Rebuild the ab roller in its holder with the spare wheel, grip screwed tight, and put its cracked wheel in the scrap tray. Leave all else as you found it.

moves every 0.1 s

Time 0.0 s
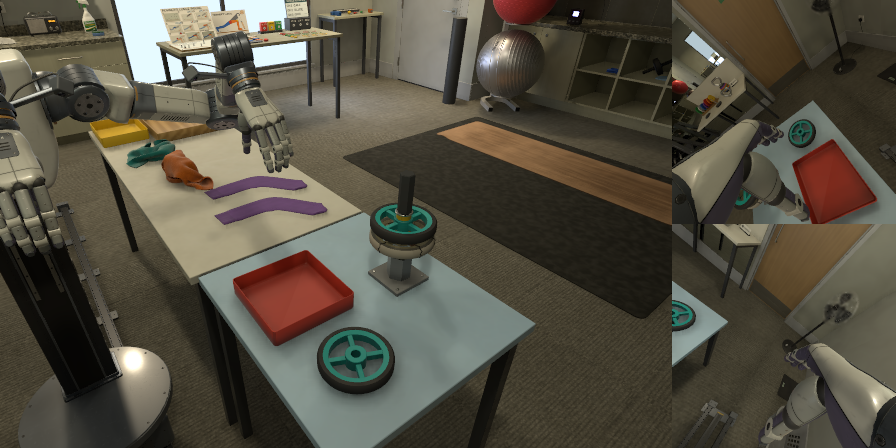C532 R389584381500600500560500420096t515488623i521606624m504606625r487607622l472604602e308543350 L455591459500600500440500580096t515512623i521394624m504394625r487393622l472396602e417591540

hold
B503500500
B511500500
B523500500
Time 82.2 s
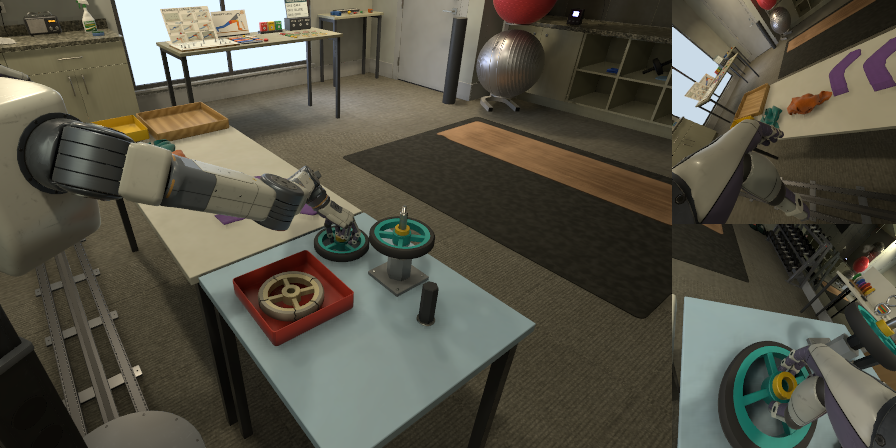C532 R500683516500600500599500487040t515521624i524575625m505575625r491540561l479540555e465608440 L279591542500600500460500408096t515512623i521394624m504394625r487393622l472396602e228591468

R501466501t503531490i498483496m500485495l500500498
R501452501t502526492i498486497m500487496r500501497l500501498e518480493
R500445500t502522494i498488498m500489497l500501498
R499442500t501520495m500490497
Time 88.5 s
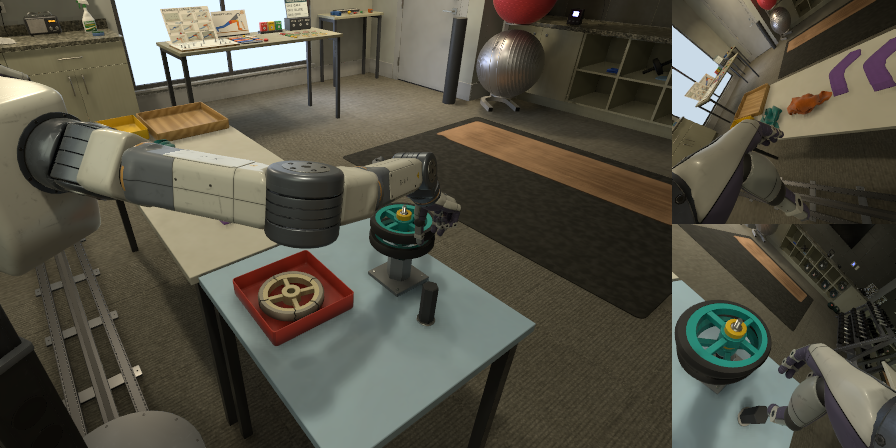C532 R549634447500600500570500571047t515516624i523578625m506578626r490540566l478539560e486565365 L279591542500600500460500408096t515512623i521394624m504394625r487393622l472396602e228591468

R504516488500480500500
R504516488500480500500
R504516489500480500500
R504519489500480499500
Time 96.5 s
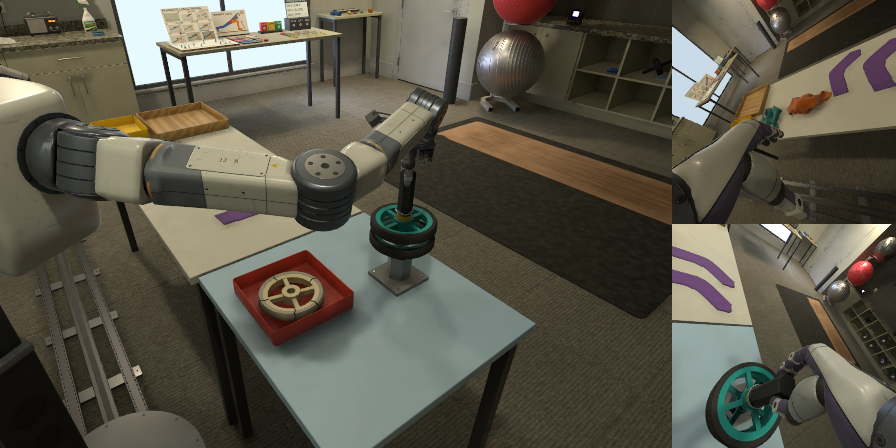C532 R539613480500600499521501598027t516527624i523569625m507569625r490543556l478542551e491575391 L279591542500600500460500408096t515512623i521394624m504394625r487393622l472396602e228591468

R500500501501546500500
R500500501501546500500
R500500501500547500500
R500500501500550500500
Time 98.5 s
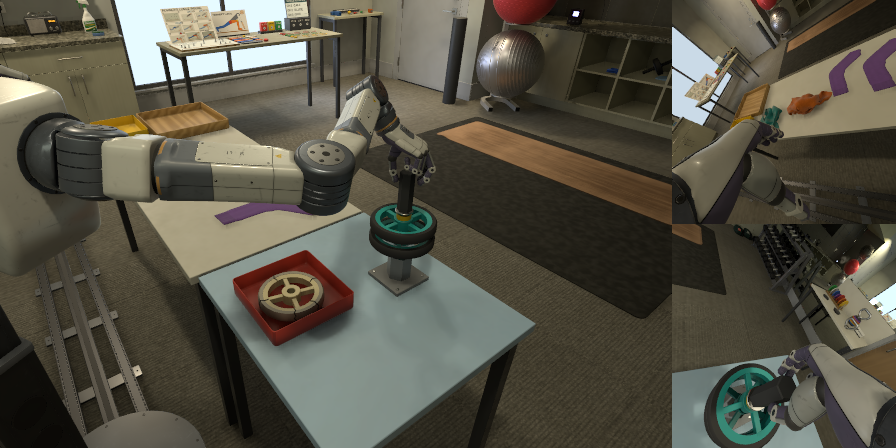C532 R540614480500600500599500485043t515518624i523575625m507576625r490541562l478540556e491576404 L279591542500600500460500408096t515512623i521394624m504394625r487393622l472396602e228591468

R499500500500441500500r500500502
R499500501500442501500r500500502l501500502
R500499500501445501500
R501499500501449500500r500500502l500500502
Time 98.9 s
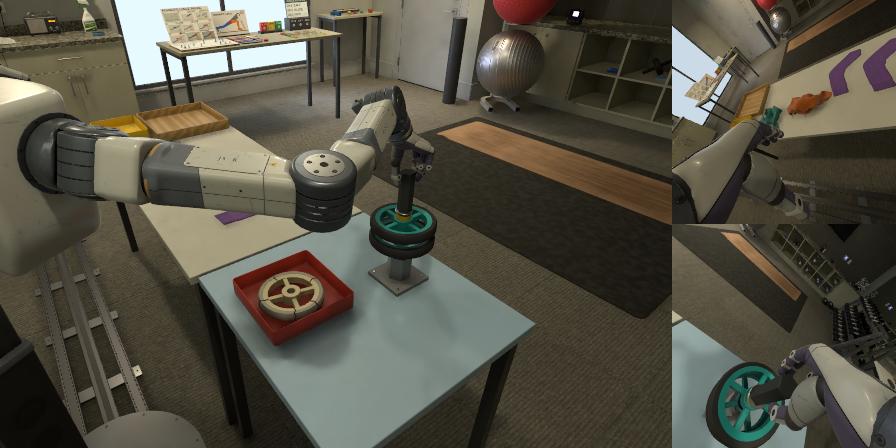C532 R539614480500600499573501568043t515518624i523575625m507576625r490541565l478540558e491573388 L279591542500600500460500408096t515512623i521394624m504394625r487393622l472396602e228591468

R501499499501452500500r500499501l500500502
R501499500501454500500r500499501
R501500501501454501500
R501500501501454500500t500502500i501498500m500498500
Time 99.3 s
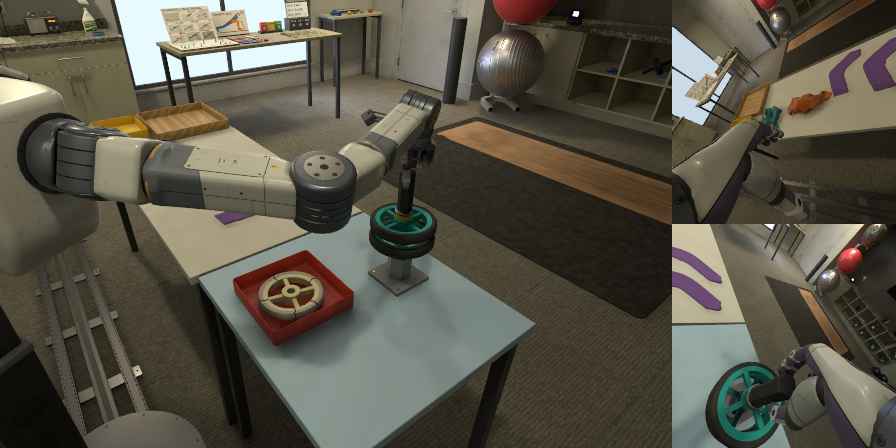C532 R539614480500600499516501599043t515518624i523575625m507576625r490540566l478539560e491574389 L279591542500600500460500408096t515512623i521394624m504394625r487393622l472396602e228591468

R501500501500455500500t500505500i501495500m500495500e500503537
R501500500500457500500i500495500
R500500500500460500500i500495500m500495500
R499500500500472500500t500503500i500496500m500495500
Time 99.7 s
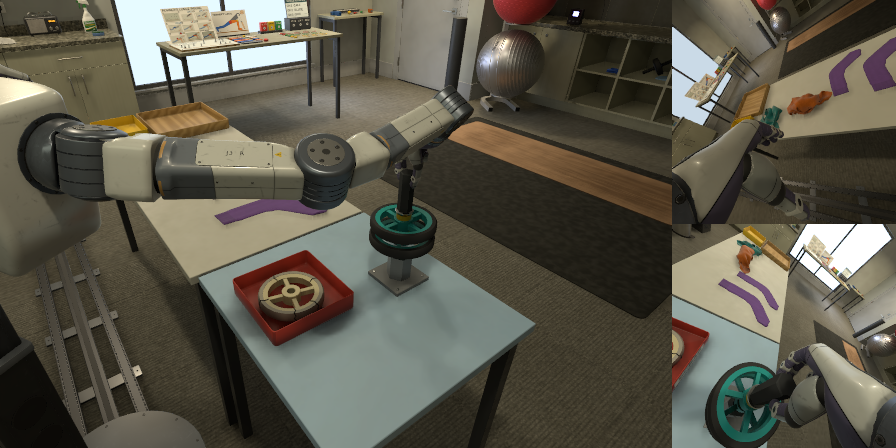C532 R539614480500600500459500591033t515522624i524569625m507570625r490540566l478539560e491575406 L279591542500600500460500408096t515512623i521394624m504394625r487393622l472396602e228591468

R499500500t500503500
R500500499t500502500m499499500
R501500499500501499500t501514497i499493498m499494498r500500498l501500498
R501500499500514499500t502522494i498489497m499490496r500500497
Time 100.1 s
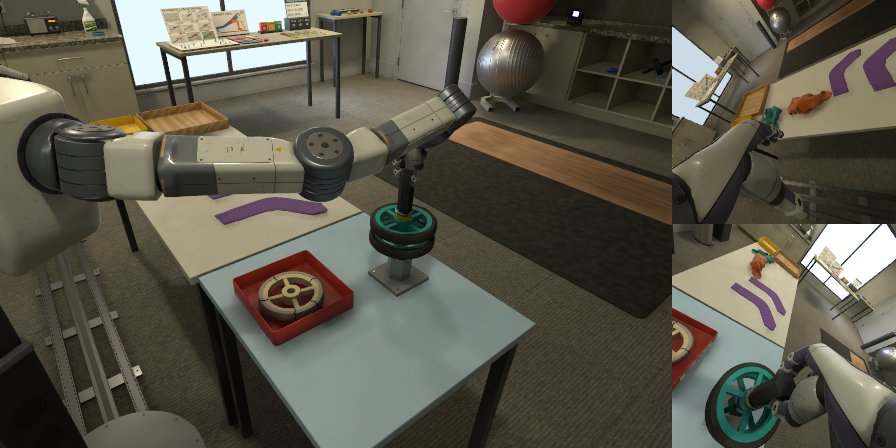C532 R539614480501600500457500590028t515525624i524567625m506567625r490540565l479540559e490574411 L279591542500600500460500408096t515512623i521394624m504394625r487393622l472396602e228591468

R501500500500530500500t502522494i498489497m500490496r500500497l501500497
R500500499500539500500t502522494i498487497m500489496r500500497
R499500499501543500500r500500497l501500498e502494453
R499500500501546500500t503519495i499488497m500491497r500500497l501500498
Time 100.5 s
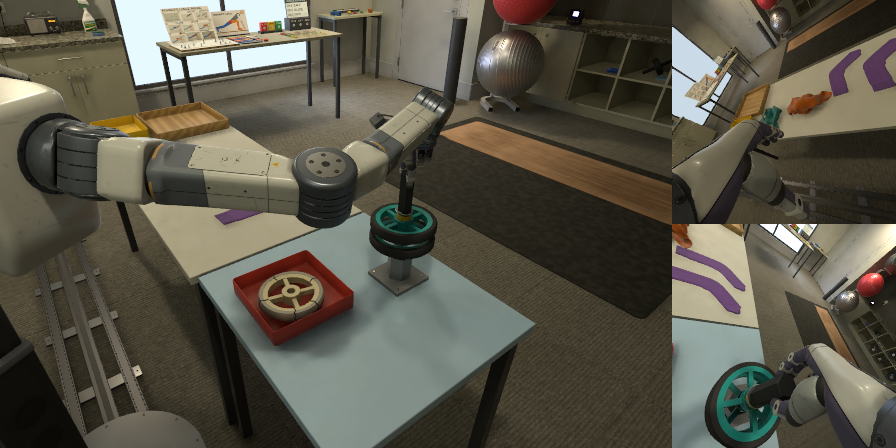C532 R539614480500600499511501599026t514525624i524567625m506566625r490540561l479540556e491575393 L279591542500600500460500408096t515512623i521394624m504394625r487393622l472396602e228591468

R499500500501546500500t503517495i499490497m500492497r500500497l500500498
R499500501500545500500t503516496i498491498m500493498l500500498
R500500500500546500500t503513497i498493498m500494498r500501497l500500498
R500500501501548500500t503512497m500495498l500501498
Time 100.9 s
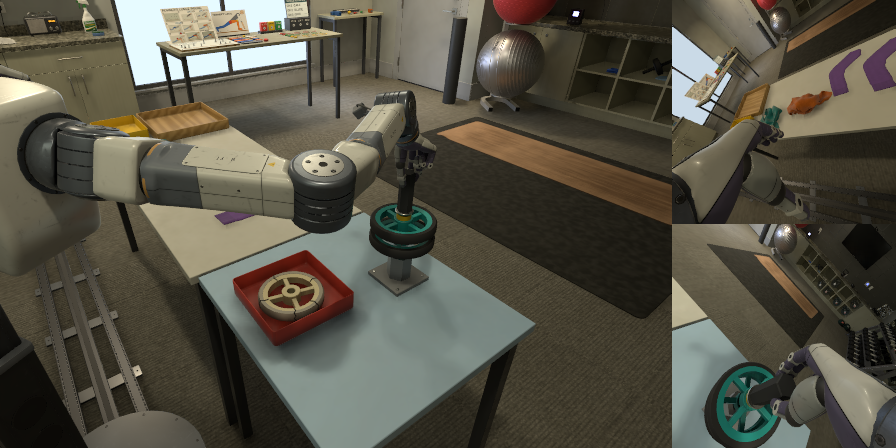C532 R539614480500600499569500572027t515525624i524567626m506567625r490540558l479540553e491572386 L279591542500600500460500408096t515512623i521394624m504394625r487393622l472396602e228591468

R500500501501551500500t502510498i499494498l500501498
R500500501500554500500t502509498i499493498m500496499r500501499
R501500501500558500500t502511498m500495499l500501499
R501500501500559500500t502513497i499492498r500501499
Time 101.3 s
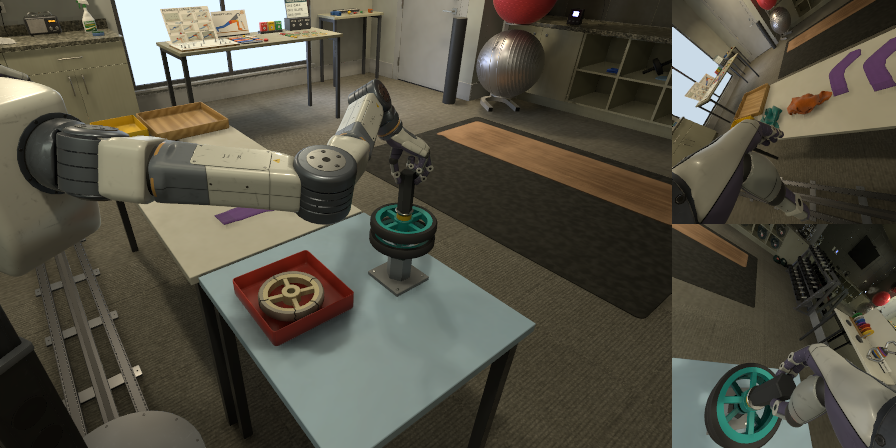C532 R539614480500600501600500504028t514524624i524567625m506567625r490541557l478541551e491575396 L279591542500600500460500408096t515512623i521394624m504394625r487393622l472396602e228591468

R500500501499559500500m500495498r499501499
R500500501499559501500i499493498r499501499
R499500500499559501500t503511498i499494499
R499500500499543500500t501505499i499497499m500498499
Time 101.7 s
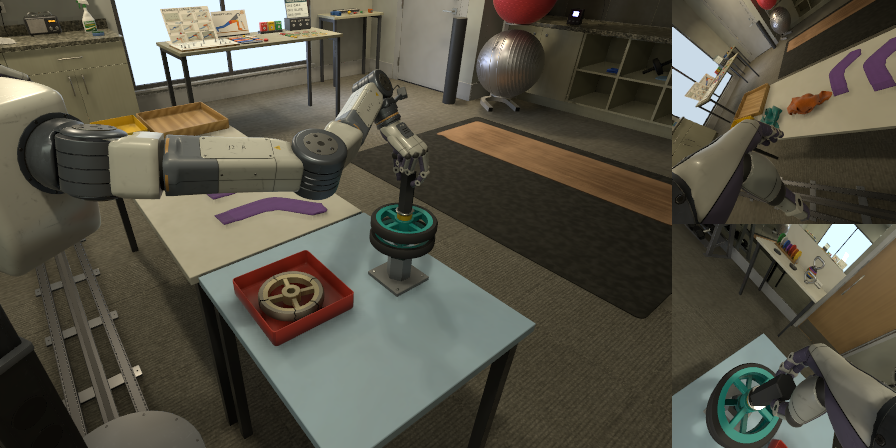C532 R539614480500600500572500431028t514524624i524567625m506567625r490542556l478541551e488577420 L279591542500600500460500408096t515512623i521394624m504394625r487393622l472396602e228591468

R499500500499520500500t500499500i500501500m500501500r501500500
R499499499t500497500i500503500m500502500
Rt501496500i500504500m500504500
Rt501494500i500508500m500508500r500499502l500499501
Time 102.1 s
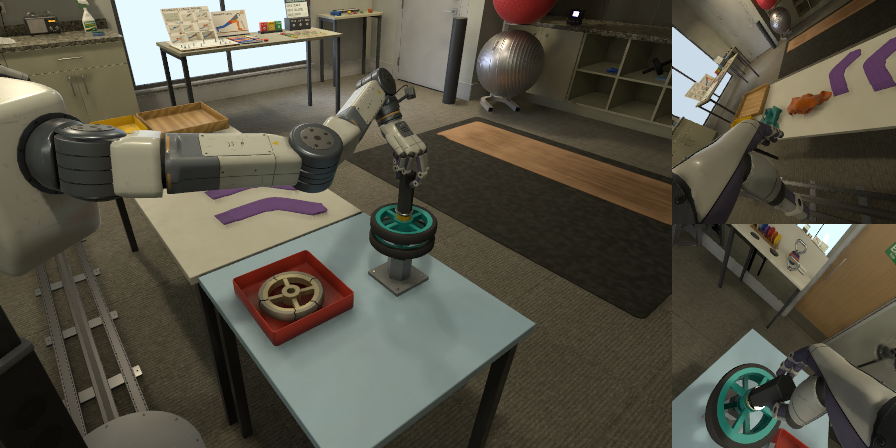C532 R539613480500600500565500424035t514520624i524571625m506570625r491542556l478541551e486577425 L279591542500600500460500408096t515512623i521394624m504394625r487393622l472396602e228591468

Rt501495500i500506500r500498506l501498505
Rt501498500m500504500l500499504
R500501500500498500500l500499503
R500501500500491500500r499500502l500500502e504498488
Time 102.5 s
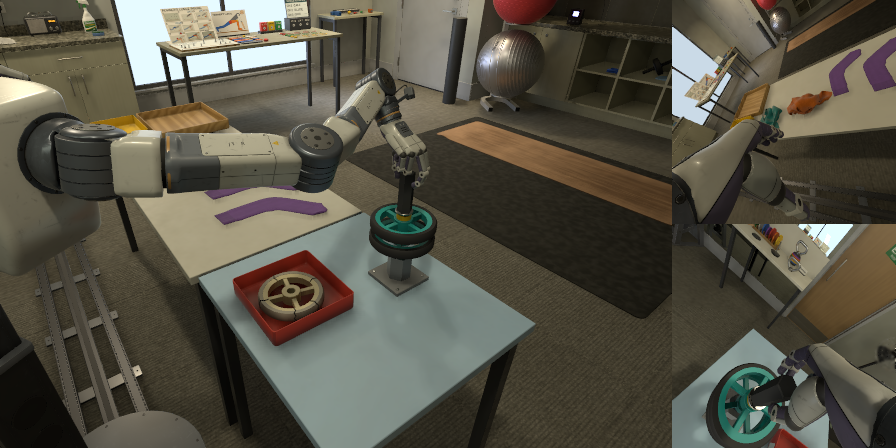C532 R539614480500600500566500425043t515517624i524576625m506576625r491540562l478540555e486577425 L279591542500600500460500408096t515512623i521394624m504394625r487393622l472396602e228591468

R500501500500480501500r499500502
R500500500500464501500r500500502l501500502
R500500499500451501500i499500500r500500502
R500500498501445500500r500500502l500500502
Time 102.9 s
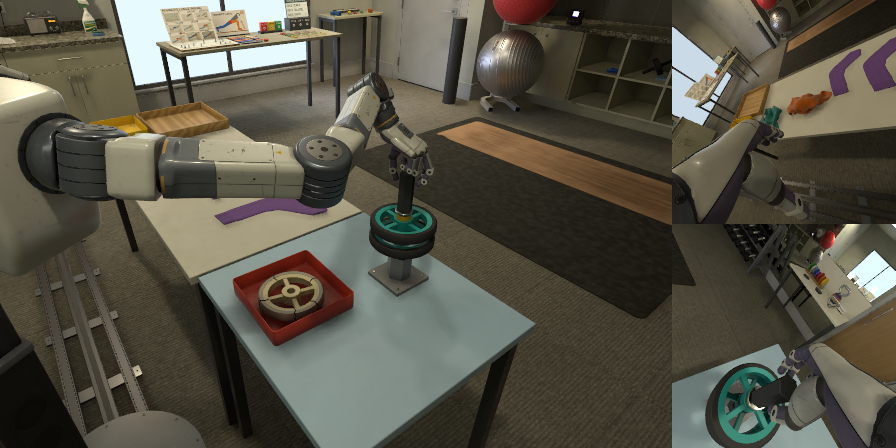C532 R539614480500600499596500472043t515517624i524576625m506576625r490540564l479539558e490577411 L279591542500600500460500408096t515512623i521394624m504394625r487393622l472396602e228591468

R499500499501444500500r500500502
R499499500501445500500e503491449
R500500501500445500500
R500500500501447500500
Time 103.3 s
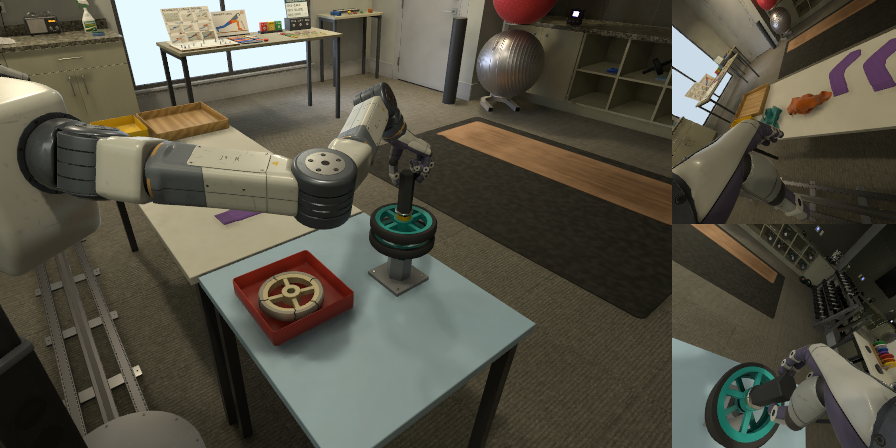C532 R539614480500600499592501539043t515517624i523576625m506576625r490540566l478540559e491574391 L279591542500600500460500408096t515512623i521394624m504394625r487393622l472396602e228591468

R500500500501449501500l501499501
R501499499501451501500
R502499500501452500500
R502500500501454500500
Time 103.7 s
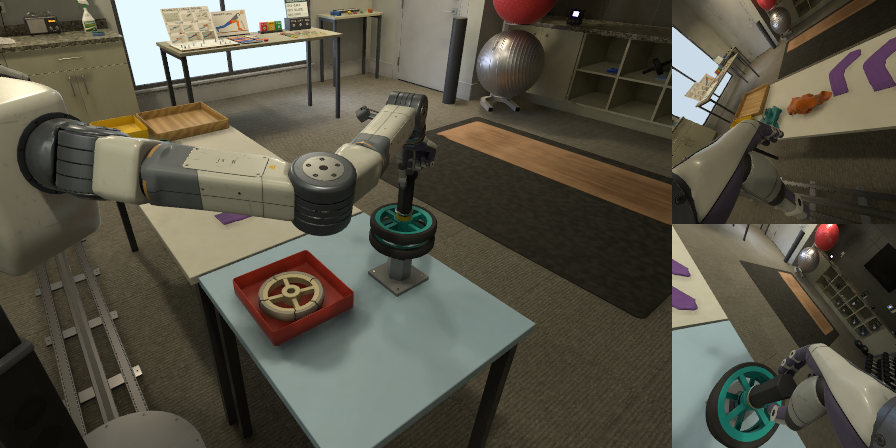C532 R539614480500600499538501593043t515517624i523576625m506576625r490540566l479539560e491574386 L279591542500600500460500408096t515512623i521394624m504394625r487393622l472396602e228591468

R501500501501454500500
R500500501501454500500t500505500i500495500m500495500
R500500501500456500500
R500500501500457500500i500495500m500495500
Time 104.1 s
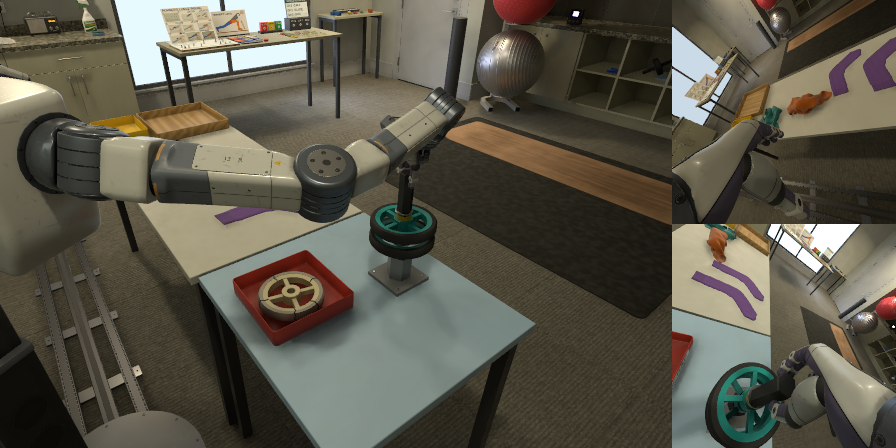C532 R539614480500600500483500599036t515521624i523572625m506572625r490540566l479539560e491576399 L279591542500600500460500408096t515512623i521394624m504394625r487393622l472396602e228591468

R499500501500467500500t500503500i500495500m500495500
R499500500500483500500t500503500i501500500
Rt501513497i500494498m500494498r500500499l500501499
Rt502524493i499489497m500491496r500500497l500500497
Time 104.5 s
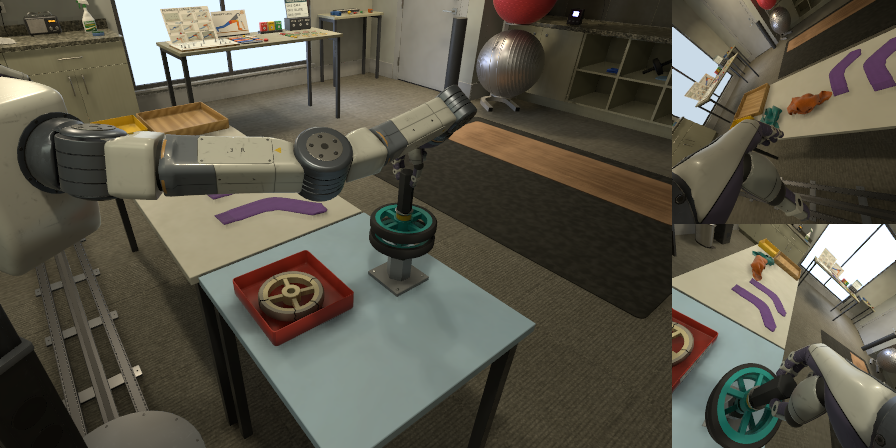C532 R539614480499600500454500589029t515524624i524568625m506568625r490540566l479539559e490574412 L279591542500600500460500408096t515512623i521394624m504394625r487393622l472396602e228591468

R501500499500510499500t501516496i499492498m500493497l501500497e504502481
R501500500500526499500t501517495i499492498m500492496r500500497l501500497
R500500499500538500500t502520494i498491498m500490496r500500497l501501497
R499500499500543500500t503522494i498490498m499489496r500500497
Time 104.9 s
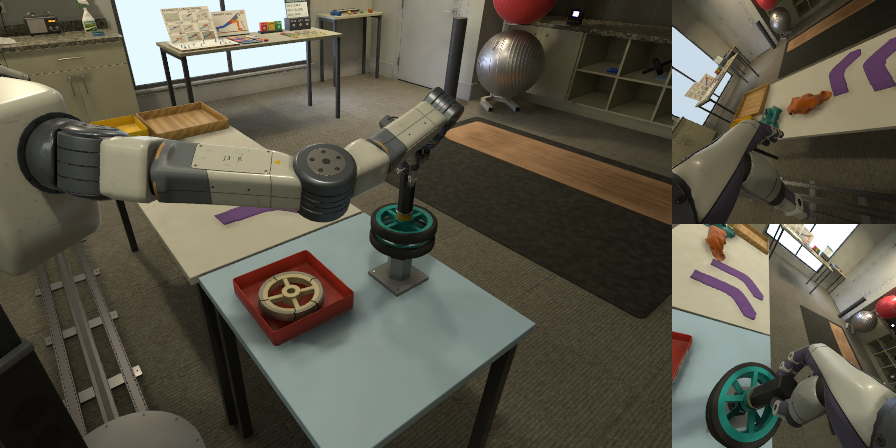C532 R539614480500600499491501600027t514525623i524567625m506568624r490540561l479540555e491576399 L279591542500600500460500408096t515512623i521394624m504394625r487393622l472396602e228591468

R500500500500544500500t503524492i498489497m499488495r500500497l500500498
R500500501501546500500t503519495i499491498m500490497r500500497l500500498
R500500501501547500500t502515496i499493498m500492497l500500498
R500500500500547500500t502517495r500501498l500501498
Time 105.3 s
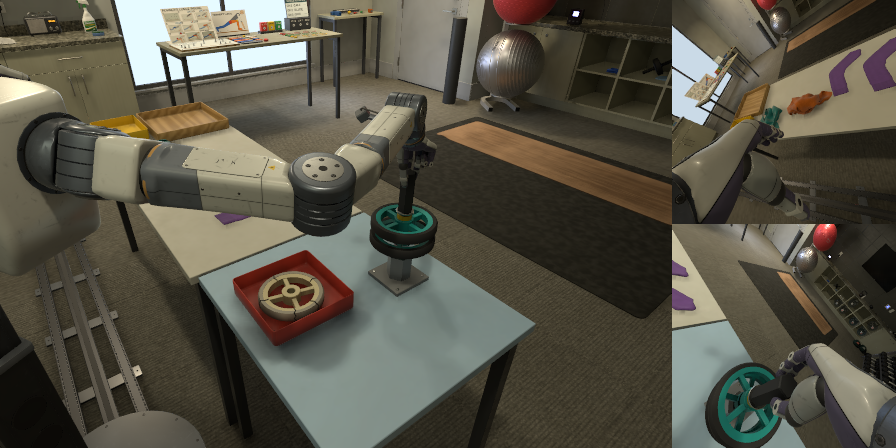C532 R539614480500600500553500585027t514525624i524567625m506568625r490540558l479540553e491574386 L279591542500600500460500408096t515512623i521394624m504394625r487393622l472396602e228591468

R500500500500549501500m500491497e501497505
R500500501500551500500t503522494i498488497m500487496r499501499l500501499
R501500501500554500500r499501499l500501499
R501500501500557500500
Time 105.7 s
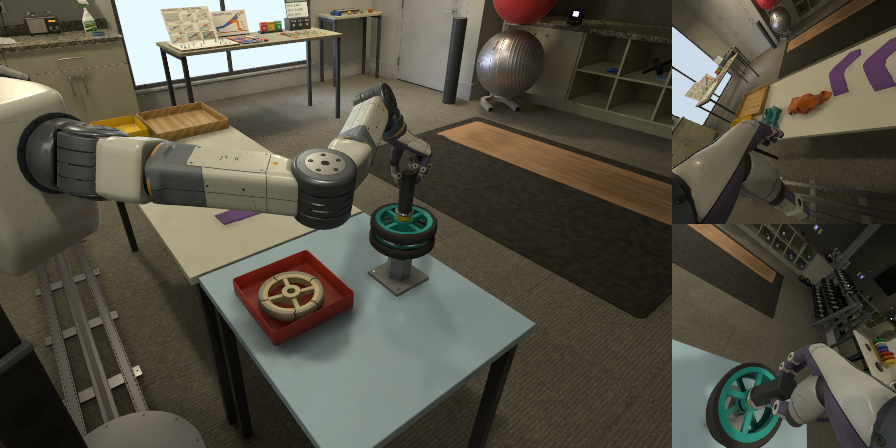C532 R539614480499600500596500528027t514525624i524566625m506567625r490541557l478541551e491574391 L279591542500600500460500408096t515512623i521394624m504394625r487393622l472396602e228591468

R501500500500559500500t503521494i498490498m499489496r500501499
R500500500499559500500t503520495i499492498m500490497r500501499e495504556
R500500500499559500500t503518495i499493498m500491497r500502499
R500500500499559500500t503516496m500492497
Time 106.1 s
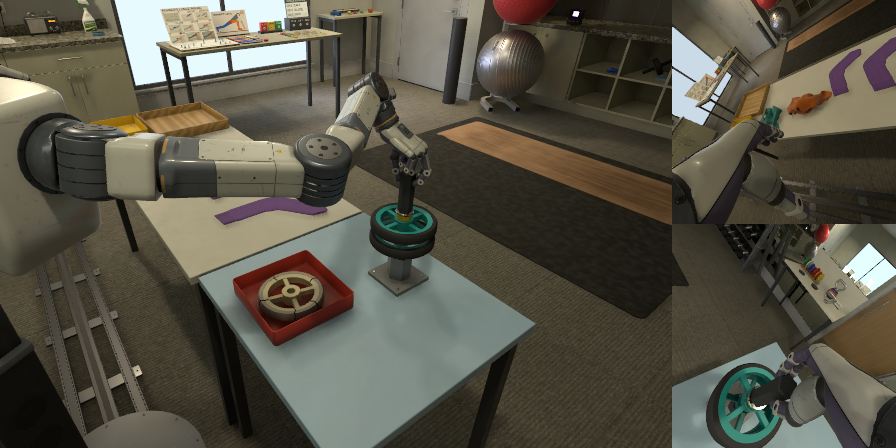C532 R539614480500600501586500448027t514525624i524566625m506567625r490543556l478542551e490577412 L279591542500600500460500408096t515512623i521394624m504394625r487393622l472396602e228591468

R499500500499546501500t501508498i499497499m500496498r500501500
R498500500499524501500t500501500i499500500m499500500r500499500
R499499499t500498500i500502500m500502500
R500499499500501500500t500496500i500504500m500504500r500499500
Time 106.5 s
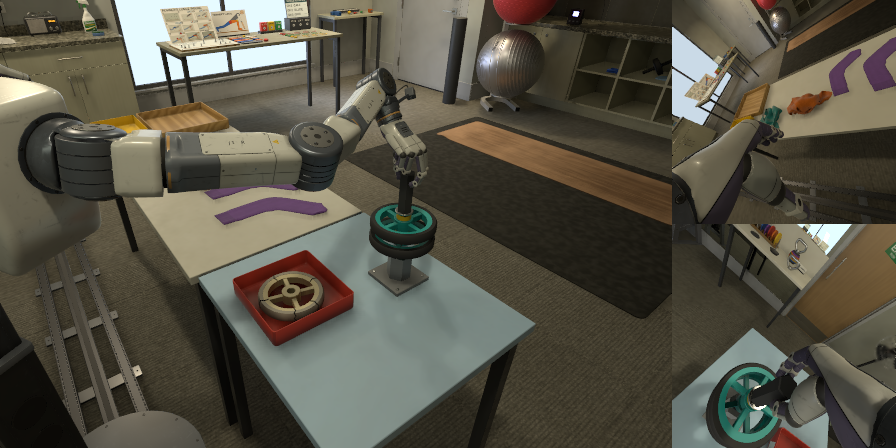C532 R539614480500600500565500424030t514523624i524568625m506569625r490542556l478542551e486576425 L279591542500600500460500408096t515512623i521394624m504394625r487393622l472396602e228591468

R500500499500488500500t500493500i500508500m500507500r500499502l500499501
R500501500500466500500t501494500r500497503l501497503e512501462
R500501500500449500500t501498500m500503500r500499506l500498505
R500500498500442501500l500499503
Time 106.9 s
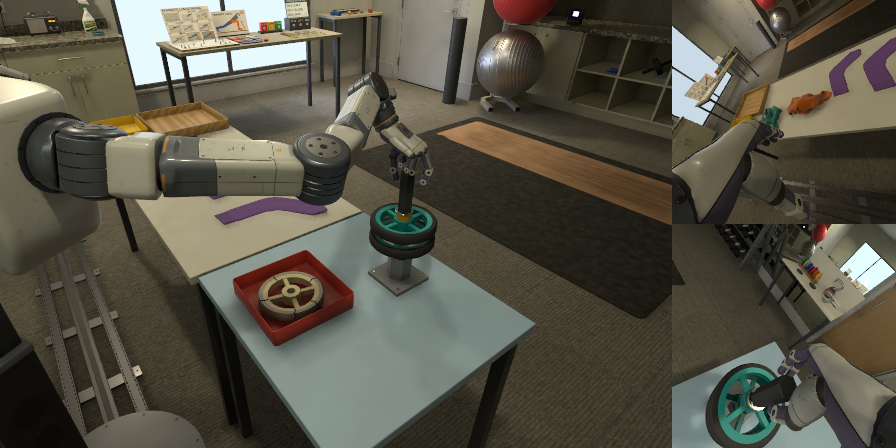C532 R539614480500600500590500456044t515517624i524575625m506576625r490540560l479539554e489577413 L279591542500600500460500408096t515512623i521394624m504394625r487393622l472396602e228591468

R499500499500441501500r500499503l500500502
R499500500501441501500r500500502l501500502
R499500501501443500500r500500502e501490452
R500499500501444500500r500501503
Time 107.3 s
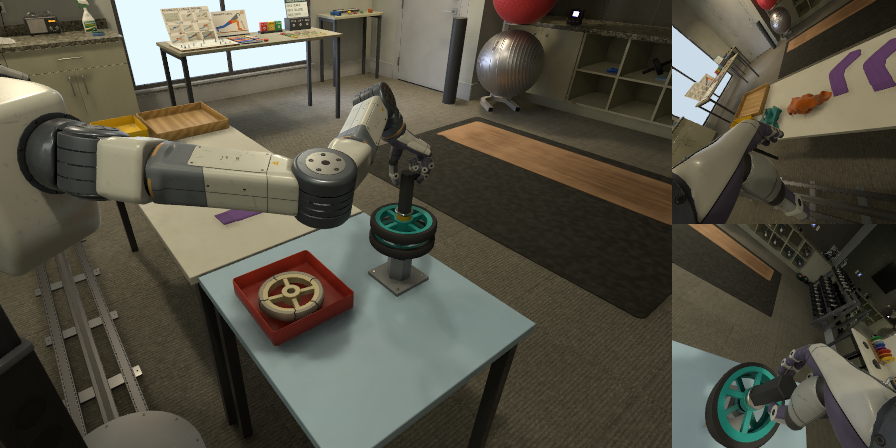C532 R539614480500600499593501536043t515518624i524576625m506575625r490540564l479539557e491575392 L279591542500600500460500408096t515512623i521394624m504394625r487393622l472396602e228591468

R500499500501447500500r500500502l500500502
R501499500501450500500r500500502
R501500500501454500500l500500502
R502499500501454501500
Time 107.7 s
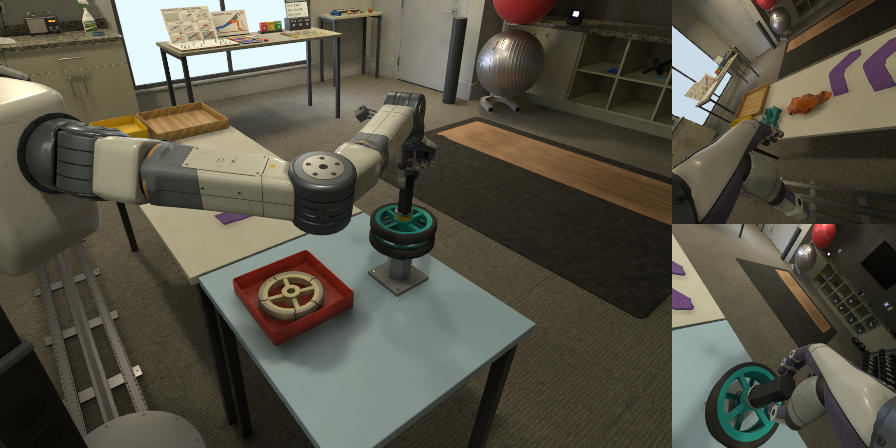C532 R539614480500600499547501588043t515518624i524576625m506575625r490540566l479539559e491573386 L279591542500600500460500408096t515512623i521394624m504394625r487393622l472396602e228591468

R501500501501453501500
R500500501501453500500t500504500i500495500m500495500
R500501500501456500500
R500500500500458500500t500504500i500495500m500495500
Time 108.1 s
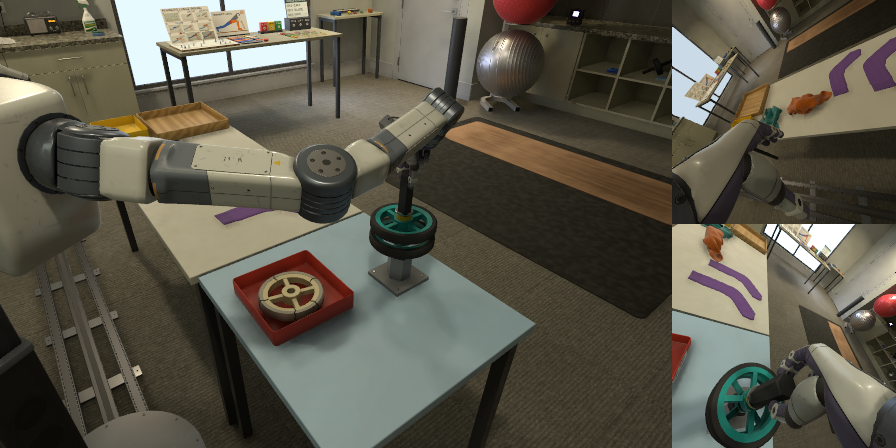C532 R539614480499600500478500598035t515521624i524571625m506571625r490540566l479539560e491576398 L279591542500600500460500408096t515512623i521394624m504394625r487393622l472396602e228591468

R500500501500465500500t500504500i500495500m500495500
R499500501500481499500m501500500
Rt500503500m500501500
Rt500511498i499495499m500495498r500500499l500500499
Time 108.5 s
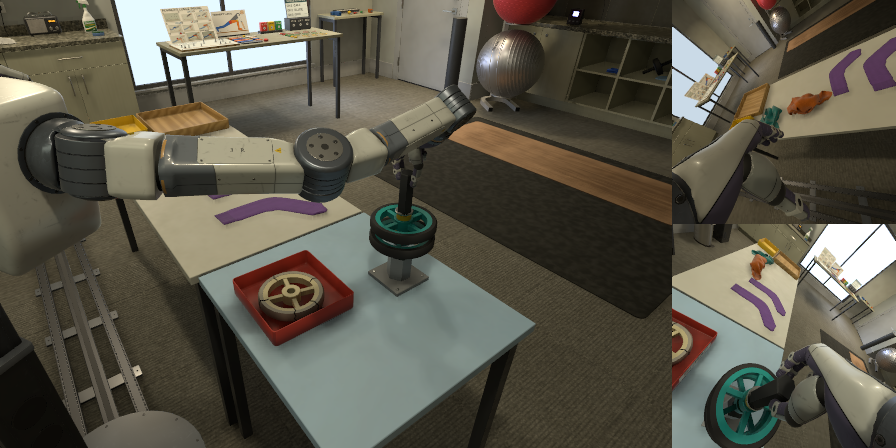C532 R539614480500600500455500589032t515523624i524569626m506570625r490540566l479539560e490574411 L279591542500600500460500408096t515512623i521394624m504394625r487393622l472396602e228591468

R501500498499507500500t502526492i498488496m499487495r500500497l501500497
R501501500499522500500t503533487i498483494m499483493e505503467
R501500500500535500500t503529490i498484495m499486495r500500497l501501497
R499500499501542500500r500500497l501500497
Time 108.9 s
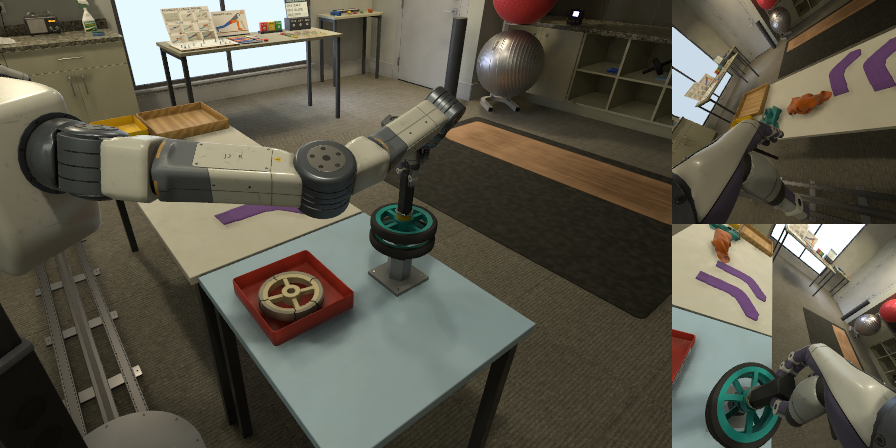C532 R539614480500600499488501599027t514525624i524568625m506567624r490540563l479539556e491575400 L279591542500600500460500408096t515512623i521394624m504394625r487393622l472396602e228591468

R499500499501544500500t504526491i498486496m500487496r500500497l500500498
R500500500500546500500t504523493i499488497m500488496r500500497l500500498
R500500501500546500500t503520495i499489498m500490497r500500497l500500498
R500500500500546500500t503517495i499490498m499491497l500501498
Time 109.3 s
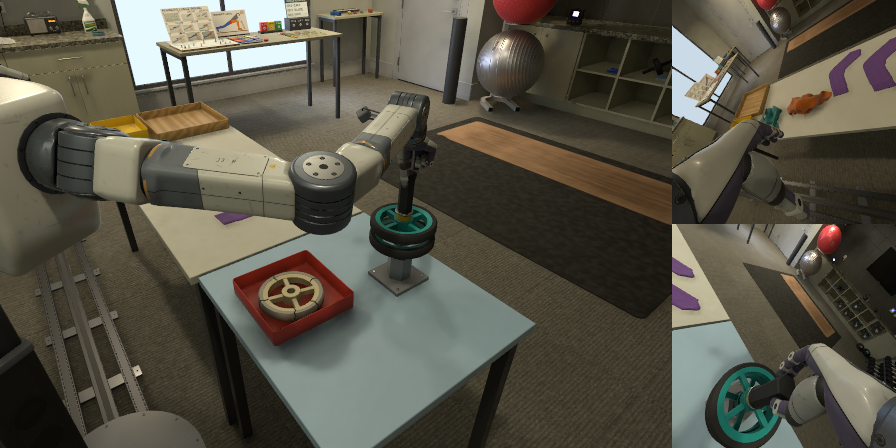C532 R539614480500600499549501587028t514525624i524568625m506567625r491540559l479539553e491574386 L279591542500600500460500408096t515512623i521394624m504394625r487393622l472396602e228591468

R500500500500546500500t502514496i499492498m500492498r500501498l500501498
R500501500500550500500t502512497i499493498m500494498
R500500501500553500500r499501498l500501499e501502522
R500500501500556500500t503514497m499493498r499501499
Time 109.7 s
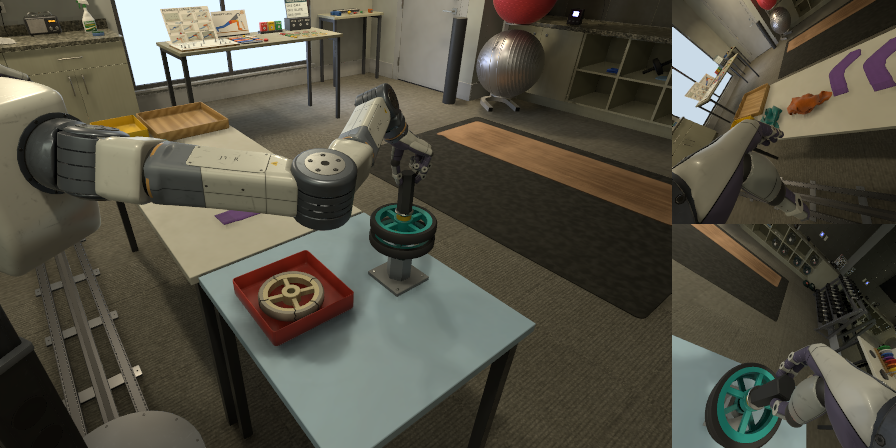C532 R539614480500600500590500543028t514524624i524568625m507567625r490541557l479541552e491574390 L279591542500600500460500408096t515512623i521394624m504394625r487393622l472396602e228591468

R500500501500558500500t503517496i499491498m499492498l500501499
R500500501499559500500t503518496r500502499
R500500501499559501500
R499500501499559501500t503517496e487500562
